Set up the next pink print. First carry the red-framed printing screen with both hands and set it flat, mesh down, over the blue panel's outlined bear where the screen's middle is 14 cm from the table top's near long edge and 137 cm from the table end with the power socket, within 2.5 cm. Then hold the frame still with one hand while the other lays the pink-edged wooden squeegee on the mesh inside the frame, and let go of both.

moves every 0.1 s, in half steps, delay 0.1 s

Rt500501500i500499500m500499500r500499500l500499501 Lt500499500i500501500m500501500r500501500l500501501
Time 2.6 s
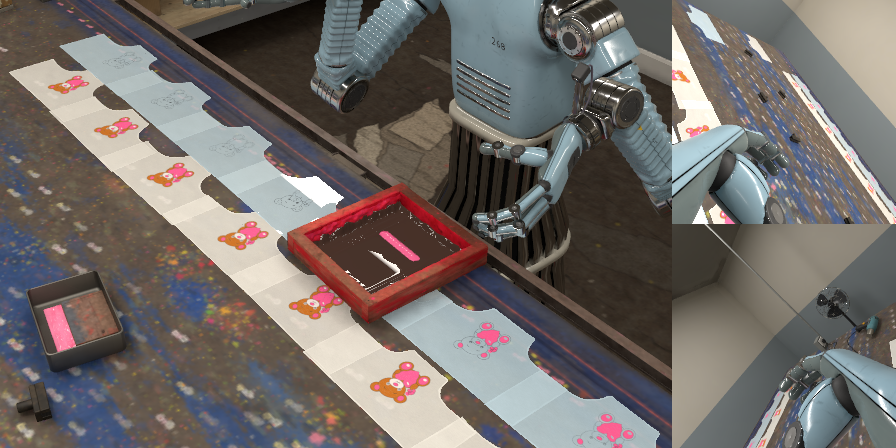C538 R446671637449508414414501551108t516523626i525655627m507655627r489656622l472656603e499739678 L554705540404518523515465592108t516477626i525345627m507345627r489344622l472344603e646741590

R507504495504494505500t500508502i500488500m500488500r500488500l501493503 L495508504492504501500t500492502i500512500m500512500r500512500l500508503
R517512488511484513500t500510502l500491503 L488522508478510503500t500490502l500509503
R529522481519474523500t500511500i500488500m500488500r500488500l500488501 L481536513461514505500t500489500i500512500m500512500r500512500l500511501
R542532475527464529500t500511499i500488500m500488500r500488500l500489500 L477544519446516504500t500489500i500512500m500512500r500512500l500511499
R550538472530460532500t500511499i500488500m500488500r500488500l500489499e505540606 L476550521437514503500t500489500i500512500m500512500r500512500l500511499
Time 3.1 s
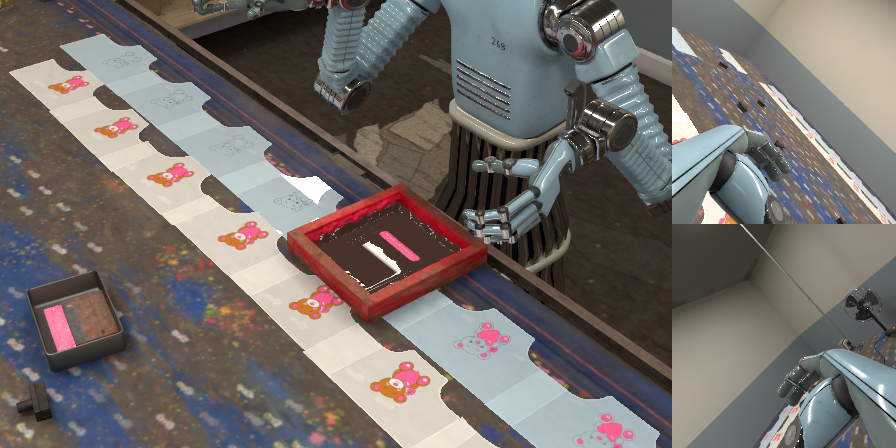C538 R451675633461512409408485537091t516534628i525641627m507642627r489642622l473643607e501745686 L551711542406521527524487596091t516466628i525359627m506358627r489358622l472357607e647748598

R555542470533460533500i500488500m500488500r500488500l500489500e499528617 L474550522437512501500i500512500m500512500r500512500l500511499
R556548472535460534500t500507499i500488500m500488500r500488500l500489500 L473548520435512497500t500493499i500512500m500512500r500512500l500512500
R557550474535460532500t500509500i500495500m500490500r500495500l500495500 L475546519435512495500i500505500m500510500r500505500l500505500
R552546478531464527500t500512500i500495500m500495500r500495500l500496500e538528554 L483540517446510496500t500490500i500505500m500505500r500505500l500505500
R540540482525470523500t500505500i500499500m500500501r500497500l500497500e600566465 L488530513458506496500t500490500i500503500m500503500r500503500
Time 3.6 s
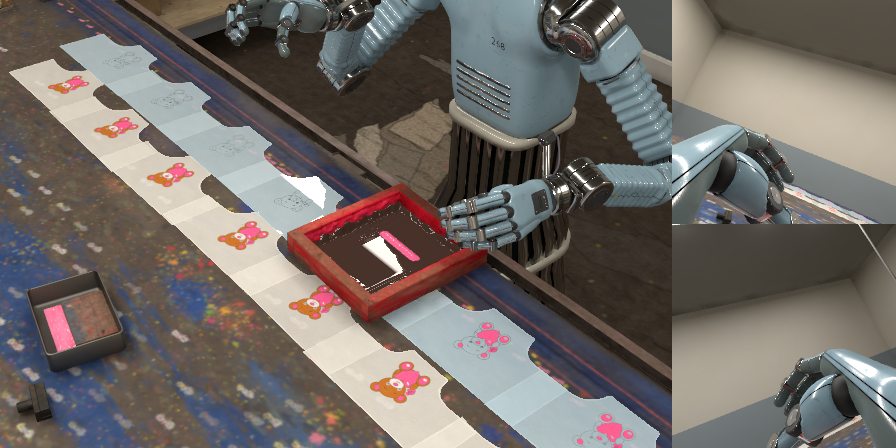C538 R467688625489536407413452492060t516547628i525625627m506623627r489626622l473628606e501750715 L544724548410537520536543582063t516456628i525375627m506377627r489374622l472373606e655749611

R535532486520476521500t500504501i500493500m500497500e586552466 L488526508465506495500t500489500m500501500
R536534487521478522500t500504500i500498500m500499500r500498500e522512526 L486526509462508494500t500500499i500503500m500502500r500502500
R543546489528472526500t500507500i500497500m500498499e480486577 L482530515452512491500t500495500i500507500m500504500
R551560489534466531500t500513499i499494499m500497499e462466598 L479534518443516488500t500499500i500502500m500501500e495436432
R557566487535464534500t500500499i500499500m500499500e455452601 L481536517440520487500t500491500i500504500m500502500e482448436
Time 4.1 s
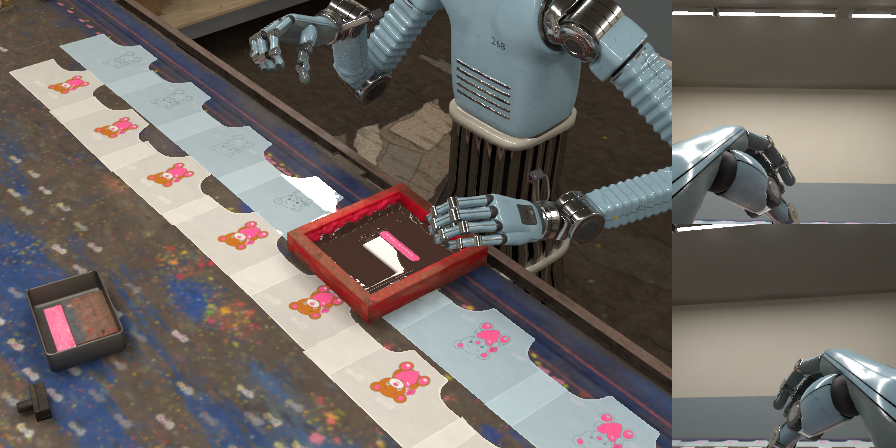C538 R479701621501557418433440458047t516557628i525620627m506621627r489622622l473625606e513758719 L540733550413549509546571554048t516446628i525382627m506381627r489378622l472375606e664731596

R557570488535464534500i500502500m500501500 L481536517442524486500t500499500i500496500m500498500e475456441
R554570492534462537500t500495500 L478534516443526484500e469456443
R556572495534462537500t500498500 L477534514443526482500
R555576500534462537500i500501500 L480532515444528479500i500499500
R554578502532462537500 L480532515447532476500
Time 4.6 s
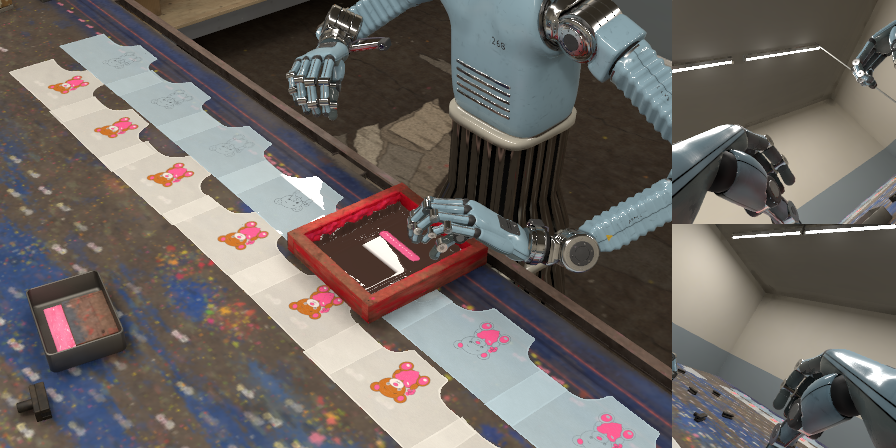C538 R495721619501581442476443421047t516557627i525621627m506621627r489622622l473625606e501742742 L535744555421562496562578496048t516443628i525379627m506379627r489378622l472375606e656719581

R551578506530462538500 L479530514451534475500
R550580510528460539500 L479530514452534472500
R551582514527460539500 L479530514453534470500
R550582516525460540500 L479528514457534468500
R547582520520458540500 L479526514460536465500
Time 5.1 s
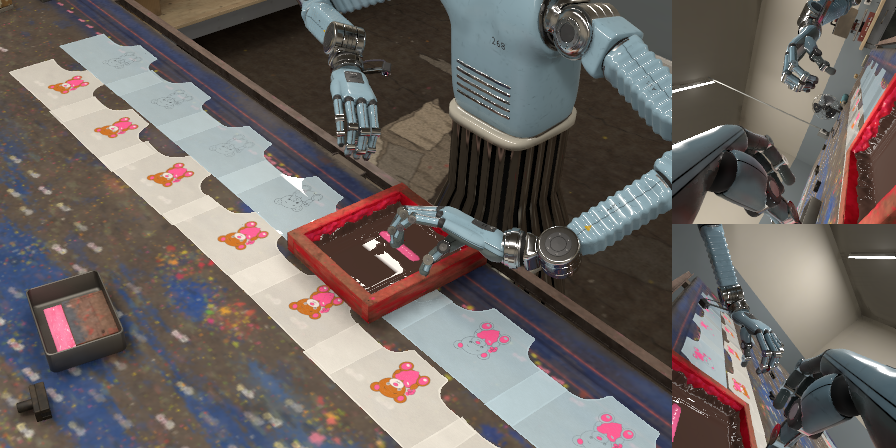C538 R509744622485592463525467409047t516557627i525621627m506621627r489622622l473625606e489724746 L530754558436576487567547442048t516443628i525379627m506379627r489378622l472375606e644706568

R543578521516460539500 L479526514464534464500
R534562518511468532500 L484518510472526469500
R524540513507478521500 L491510505482516479500
R513520506503490509500 L497504503492508490500
hold
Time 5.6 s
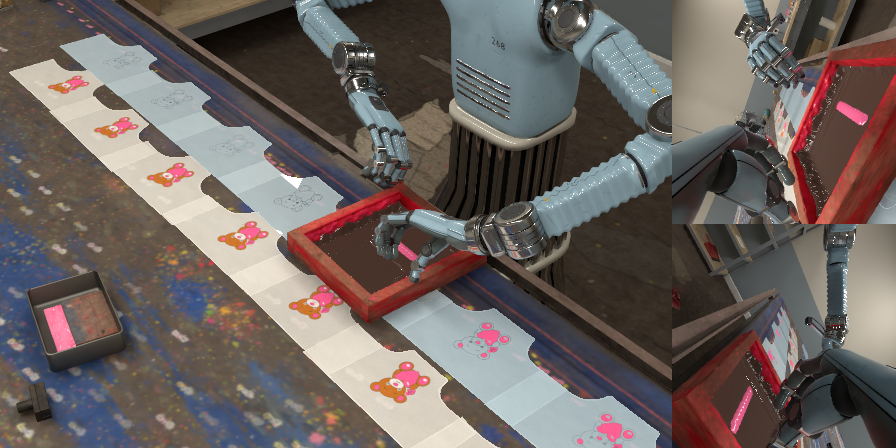C538 R518760626468589466557489419047t516557627i525621627m506621627r489622622l473625606e484718742 L526760560453586478558511419048t516443628i525379627m506379627r489378622l472375606e631696561

L499500503500500500500
hold
hold
R495514504 L497512503
R491530505501498502500t500503499i500496500m500496500r500496500l500496500 L493528505500498500500t500497499i500504500m500504500r500504500l500504500
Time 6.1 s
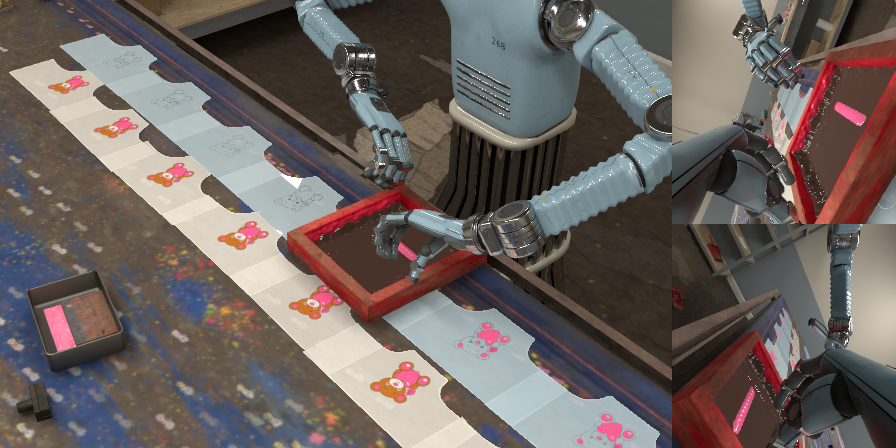C538 R518760626469588466557489419047t516557627i525621627m506621627r489622622l473625606e484718741 L526761561454586478557510419048t516443628i525379627m506379627r489378622l472375606e630695561

R488540502t500504500i500497500m500499500 L491540503
R488544502t500503500i500497500m500497500 L492546503t500496499m500503500
R491544499t500505500i500497500m500498500 L494544500t500497500i500503500m500502500
R495542498t500499500i500499500 L495540498t500499500i500501500m500501500
R495536498t500499500 L495536498m500499500
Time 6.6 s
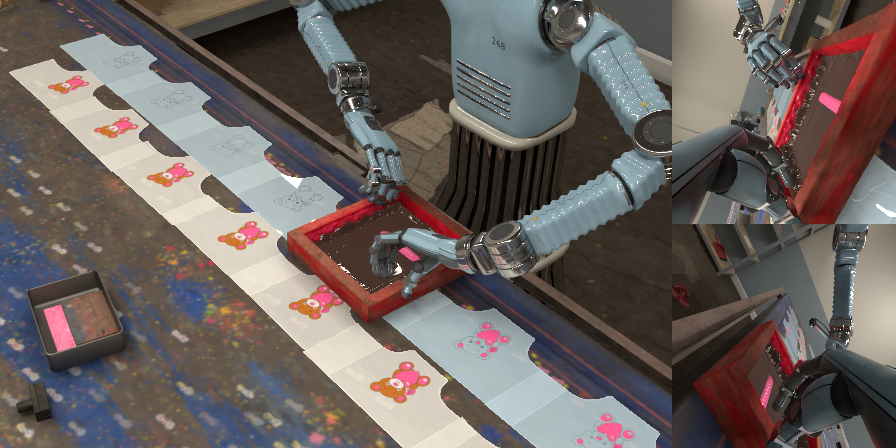C538 R515772627468588466558490419038t516563627i525617627m506618627r489618622l473621606e485721742 L524772561454586478558510419039t516439627i525383627m506383627r489382622l472379606e627703561

R495530498 L497530497t500501500i500499500m500499500
R499516498 L499516498
R500506500 L500504500
hold
Rt500504499i500495500m500495500r500495500l500496500 Lt500495499i500505500m500505500r500505500l500505500
hold
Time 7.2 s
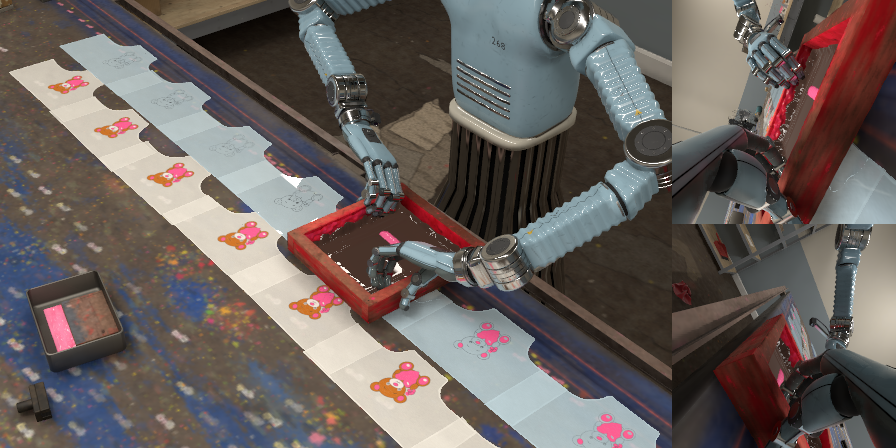C538 R514778626468588466558490419039t516561627i525617627m506617627r489618622l473621606e486723741 L523778561454586478558510419040t516439627i525383627m506382627r489382622l472379606e625707562

Rt500504499i500495500m500495500r500495500l500496500 L500500500t500495499i500505500m500505500r500505500l500505500
Rt500499500i500495500m500495500r500495500l500496500 Lt500501500i500505500m500505500r500505500l500505500
Rt500499500i500495500m500495500r500495500l500495500 Li500505500m500505500r500505500l500505500
Ri500495500m500495500r500495500 Li500505500m500505500r500505500l500505500
Ri500495500m500495500r500495500l500495500 Li500505500m500505500r500505500l500505500
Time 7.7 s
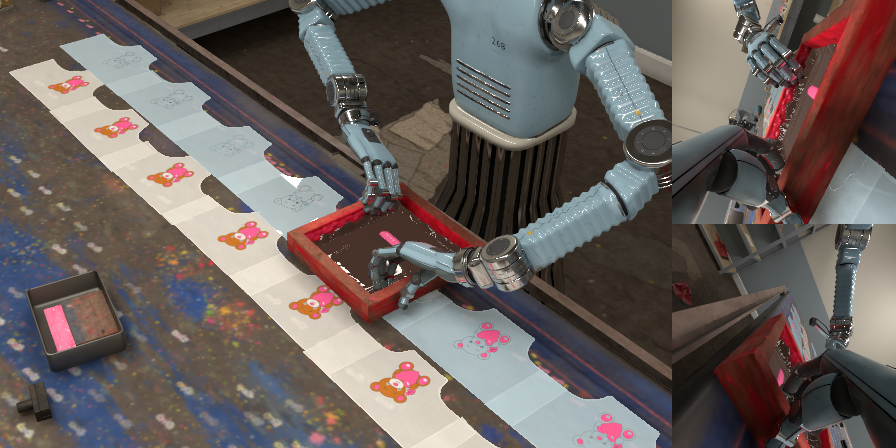C538 R514778626468588466558490419028t516564627i525609627m506609627r489610622l473615606e486723741 L523778561454586478558510419028t516435627i525391627m506390627r489390622l472387606e625707562

Ri500495500m500501500r500500499l500495500 Li500505500m500501500r500500499l500505500
Rt500505500i500498500m500499500r500499500l500493500 Lt500496500i500502500m500501500r500501500l500505500
Rt500513498i499494498m500497499r500498500 Lt500488499i499506499m500503499r500502500
Rt501521496i498489497m500493498r500497500 Lt501480497i498511497m500506498r500503500
Rt501521495i498487496m500493498r500496499 Lt501479495i498514496m500508497r500504499
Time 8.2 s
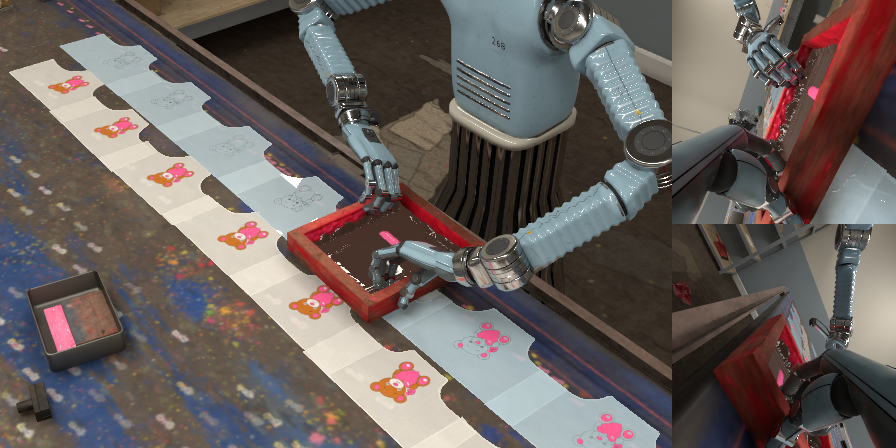C538 R514778626468588466558490419024t516566627i525606627m506607627r489608623l473606606e486723741 L523778561454586478558510419024t516434627i525394628m506393628r489392622l472394606e624707562

R500498500500500500500t502522495i498484496m500490498l500497500 Lt502479494i498517495m500510497l500503500
Ri499483496r500495499 Lm499510498r500505499
Rm499490498 Ll500503500
hold
hold
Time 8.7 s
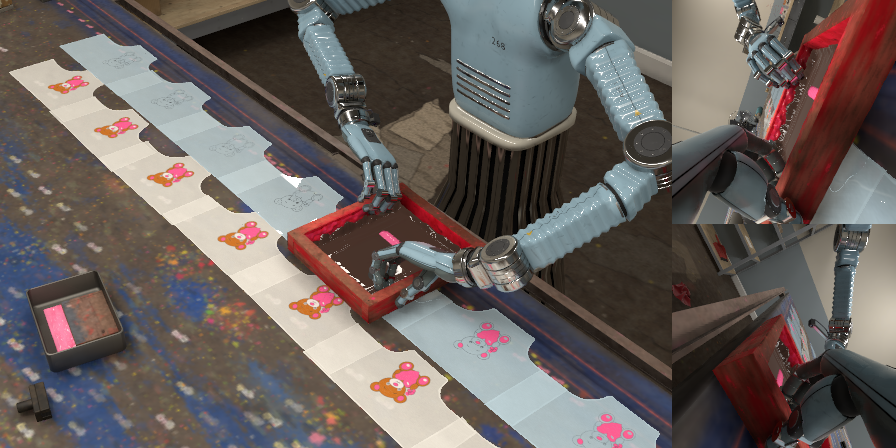C538 R514778626469588465558489420017t516571628i525605627m507606627r489607622l473603606e486723741 L523778561454586479558511419018t516429628i525395627m506395627r489393622l472398606e624708562

R501482504 L500480500
R498464507 L498462501
R491456516 L491454510
R482462527 L482460521
R472472535 L473470531
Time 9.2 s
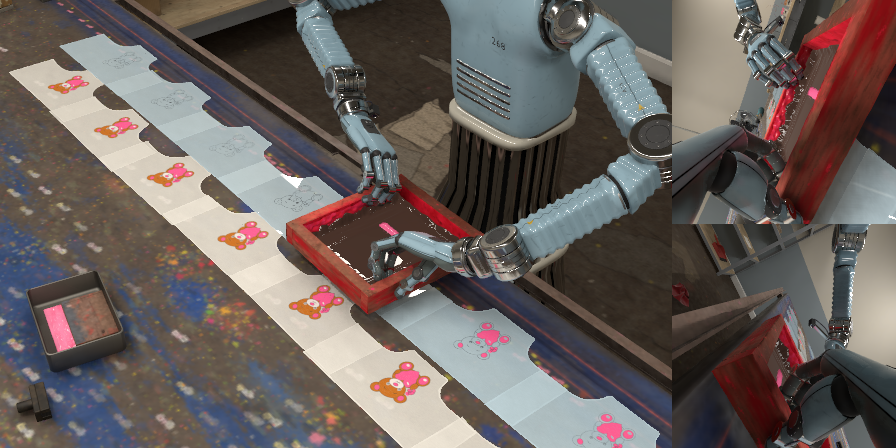C538 R514772627468588465558489419017t516571628i525605627m506605627r489607622l473603606e484719742 L522772562454586478558511419018t516429628i525395627m506395627r489394622l472398606e625704561

R470482540 L468480537
R473490537 L473488533
R479496531 L481492526498498501500
R481498526502498499500 L484496520
R481498524e492450503 L484496520500498500500
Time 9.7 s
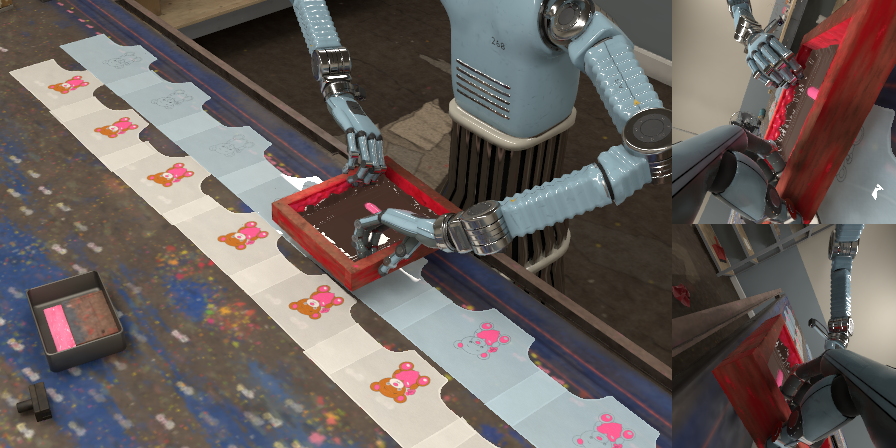C538 R507767636469588465558489420017t516571628i525605627m506605627r489607622l473603606e483703749 L515767571454586478558510419018t516429628i525395627m506395627r489394622l472398606e622701560

R483498523e492448496 L481496519
R483498525e483428481 L482496521
R476496528e483410470 L481494524498498501500
R471496531e490422476 L478496529
R472498535e500444489 L475496532e489496498
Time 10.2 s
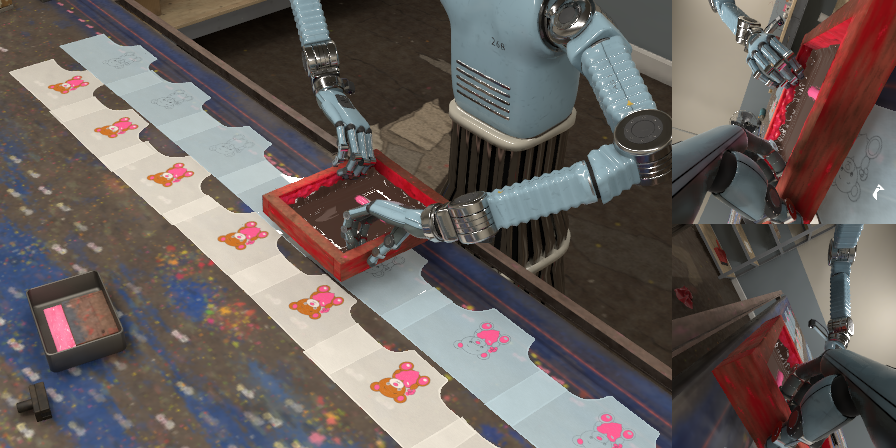C538 R501767643469588465559489420017t516571628i525605627m506605627r489607622l473603606e479684745 L511767578454586478559510420018t516429628i524395627m506395627r489394622l472398606e619701559

R475500536 L475496532500498500500e475494496
R470498540503500501500 L470498536
R455498554501498502500e516466522 L459498552500496500500
R442500569e523474534 L449496567t501480493m500508498
R440500576502498499500e528488543 L445496572
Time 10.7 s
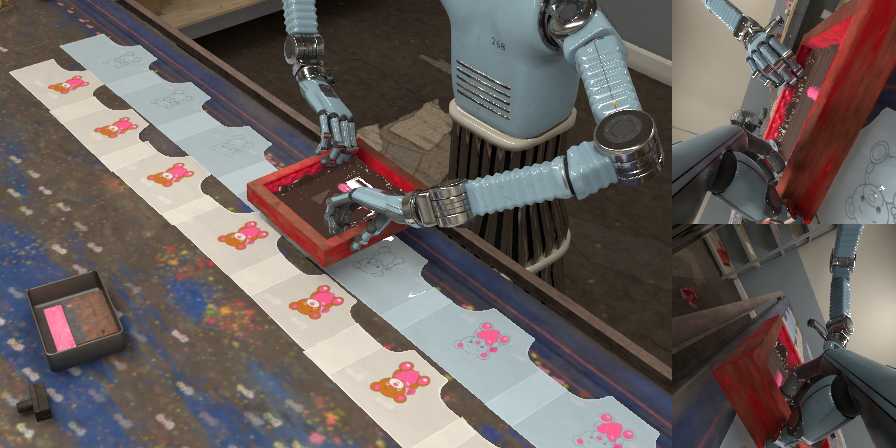C538 R492767654469588464560489421017t516571628i525604627m506605628r489607623l473603606e481673746 L502768589454586477560511421018t516430628i524395627m506395627r489394622l472398606e610700558

R445502572e528498543 L447498567498498501500
R457504558503500501500e519502529 L459500552
R466506543e510506518 L469502538
R474512535e507508513 L474508530
R478518529e503514508 L477516525
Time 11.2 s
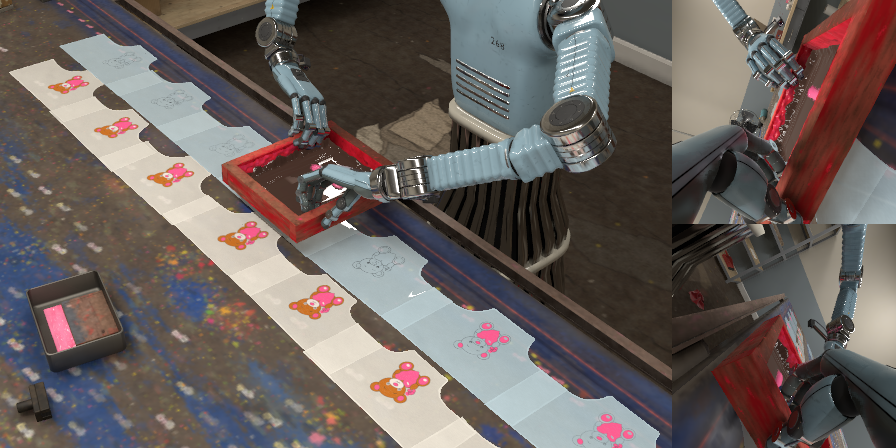C538 R478768671470588464561489422017t516571628i525605627m506605628r489607622l473603606e486672754 L489768606454586477560511421018t516429628i524395627m506395627r489394622l472398606e590695559

R483524523e499518504 L483524519
R491532516 L489530512
R496534508 L496534501
R498530501 L499530496
R502516499 L501516496
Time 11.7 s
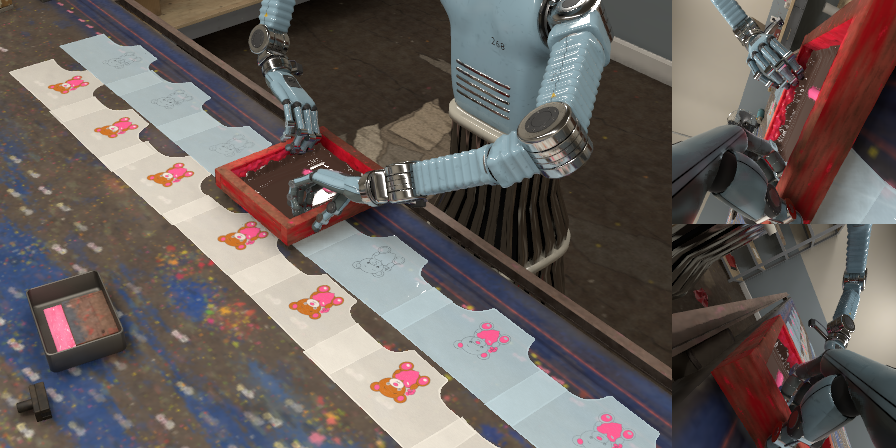C538 R474776676470588464561489422017t516571628i525605627m506605628r489607622l473603606e485677754 L485776612454586477560511421018t516429628i524395627m506395627r489394622l472398606e584700562

Rt502520493
R500502500 L501502496499498498500
hold
hold
hold
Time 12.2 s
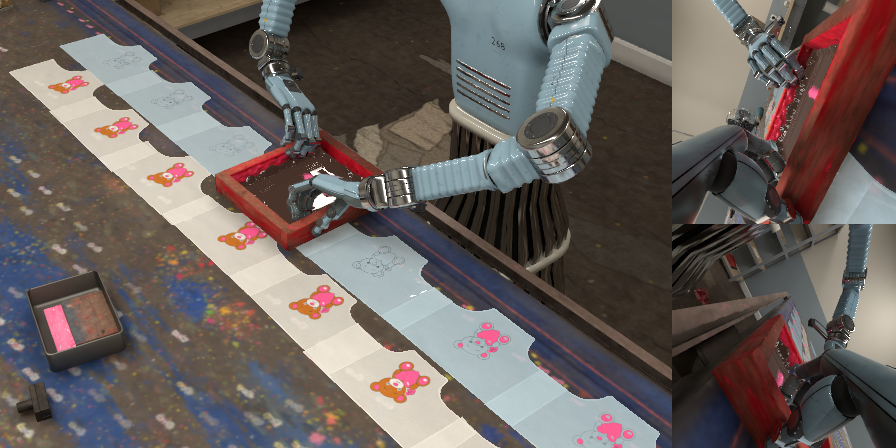C538 R474778676470588464561489422017t516571628i525605627m506605628r489607622l473603606e484679753 L485778612455586477561511421018t516429628i524395627m506395627r489394622l472398606e583702562

Rt501513496i498487497m500493498r500497500
Rt501507498i499495499m500497499r500499500
Rt500499500i500501500m500501500r500501500l500501500
Rt500498498i500503500m500503500r500503500l500503500
Rt500496499i500505500m500504500r500505500l500505500
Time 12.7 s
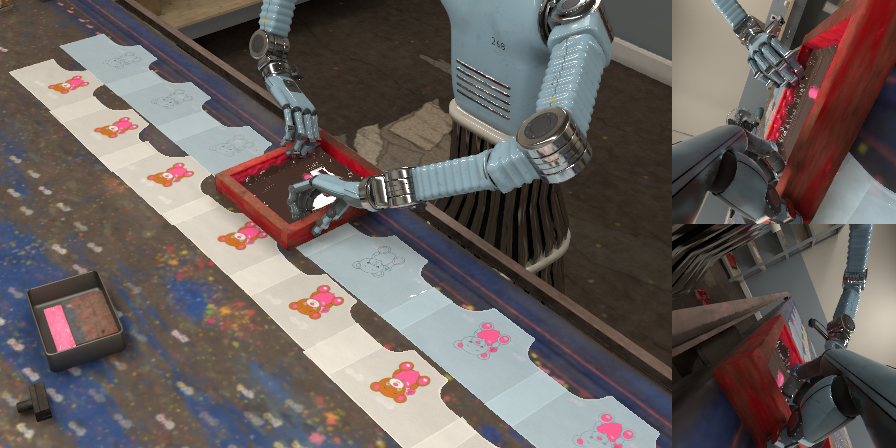C538 R474778676470588464561489422019t516570628i525605627m506606628r489608623l473603606e484679753 L485778612455586477561511421018t516429628i524395627m506395627r489394622l472398606e583702562

Rt501491500i500513500m500511500r500508500l501513500
Rt500487500i500513500m500512499r500509500l500513500
Rt500497500i500507500m500508499r500506500l500512500
Rt499496500m500501500
R502500499t500504499i500498500
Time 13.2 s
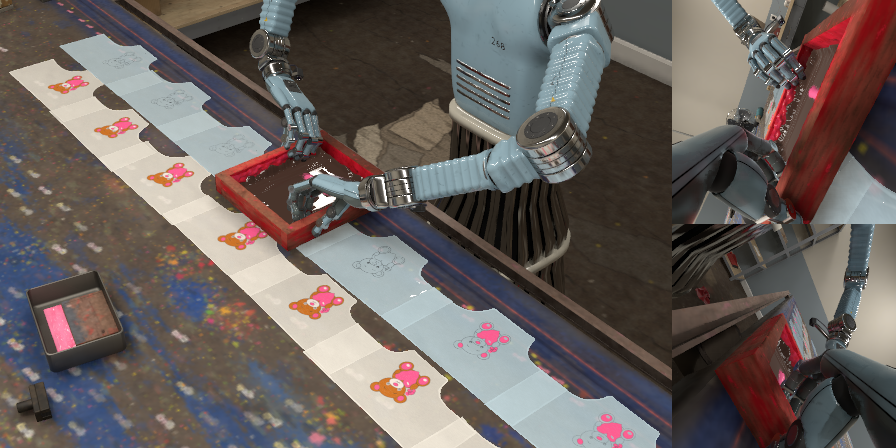C538 R474778677470588465561490421044t516558629i525619627m506619627r489618623l473618607e484679753 L485778612455586477561511421018t516429628i524395627m506395627r489394622l472398606e583702562

Rt501503498
L501502497
hold
hold
R499498498t500496500i500504500m500504500r500504500l500504499
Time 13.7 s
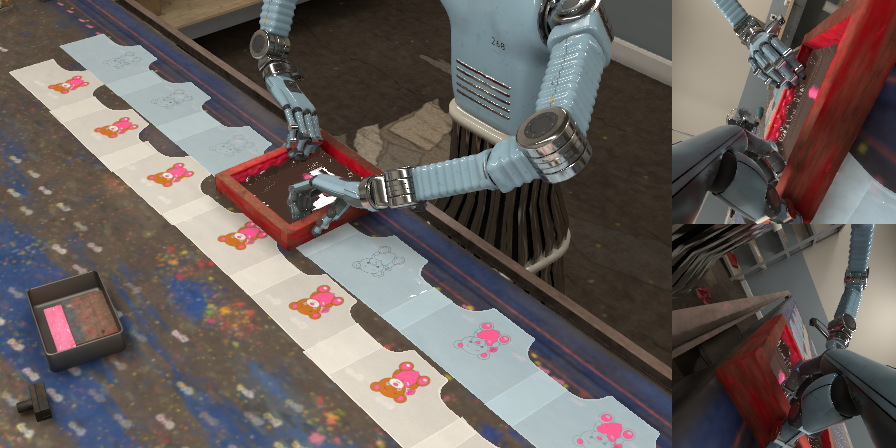C538 R474778677470588465561489421040t516561627i525617627m506617627r489618623l473621607e484679753 L485778612455586477561511422018t516429628i524395627m506395627r489394622l472398606e583702562

R502480499t500490501i500510500m500510500r500510500l500509499
R503458501
R501442496t500493500l500506500
R493434487t500496500i500503500m500503500r500503500l500504500
R478448467500504500500t500486499i500514500m500514500r500514500l500514500
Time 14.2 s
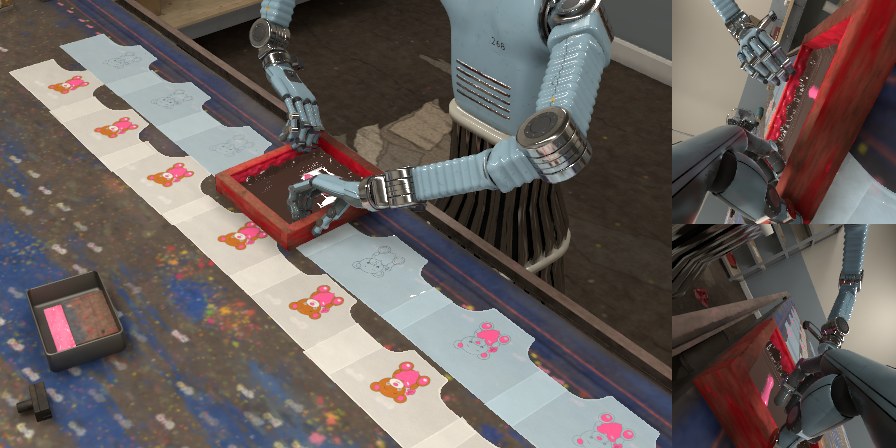C538 R474770676469588465561490421059t516552628i525627627m506627627r489628623l473629606e488674756 L485778612455586477561511422018t516429628i524395627m506395627r489394622l472398606e583702562

R462470441500510500500t500480500i500520500m500522499r500523500l499526496
R451486422498518501500t500477499i500523500m500521499r500519499 L501502496t502479493i499515497r500503500
R445492415499524503500t500483498i500516499m500516499r500511499l499514494
R442496412499528504500t500489498m500508500r500507499l501500501e469512454
R443496410498530505500l501498502e471516453
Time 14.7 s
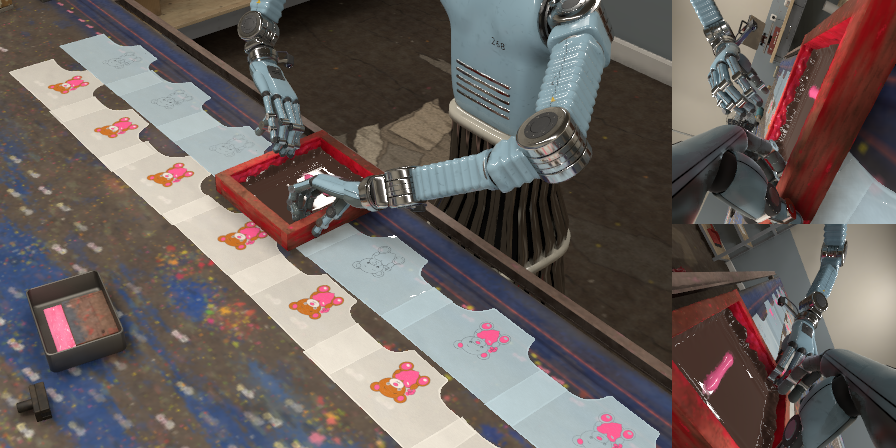C538 R461762658464588470548490413108t516526627i525654627m506653627r489651622l471659600e482674748 L485777612455586477561511422018t516429628i525395627m506395627r489393623l472398606e584702562

R443496410498530505500r500504500e472530455
R442496412497528503500
R442496412498528505500
R441498410498528505500
R440496409498530505500
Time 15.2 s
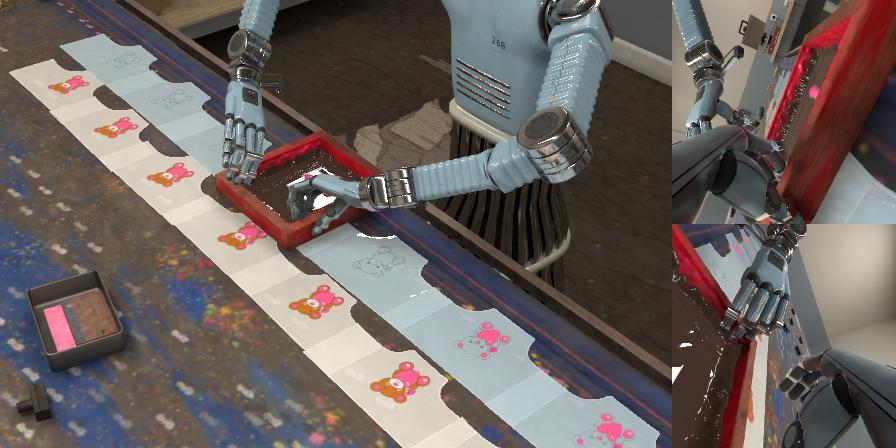C538 R446761636455587479526490404108t516524627i525655627m506655627r489656622l472656603e476681737 L485777612454586477561511422018t516429628i525395627m506395628r489393623l472398606e584702562

R441496410498530505500t500499500
R440496413498528505500
R439496411498528505500
R440498409498530505500
R441498410498530505500
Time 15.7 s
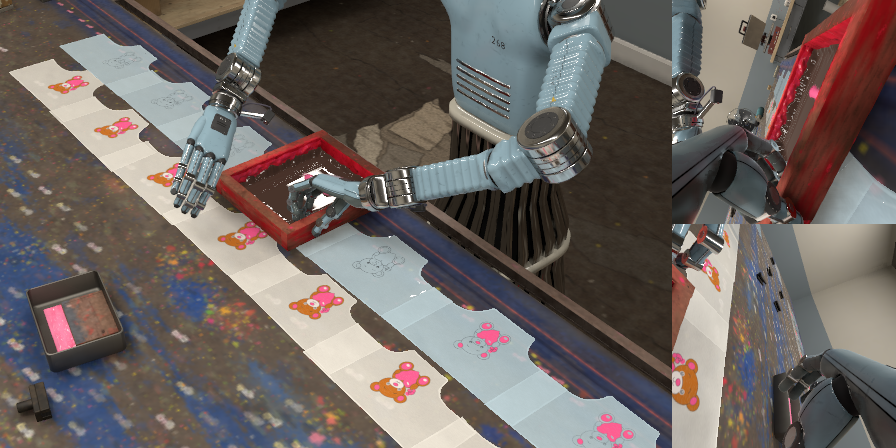C538 R429759611449585492499490401108t516523627i525655627m506655627r489656622l472656603e472696719 L485777612454586477561511422018t516429628i525395627m506395628r489393623l472398606e584702562

R439498411498528505500
R442498412498528505500
R453500425499524504500
R466500446499518504500
R481500471
